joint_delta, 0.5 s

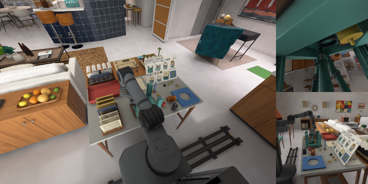R joints 4 -13 68 102 -69 63 -57, 477 -163 50, -30 -68 -67, 93 -3 -38, 25. Torso joints 800. Base. Camera 12 140 853, 62 -25 -74, -37 -93 0

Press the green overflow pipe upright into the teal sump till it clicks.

R505501516493496487510490
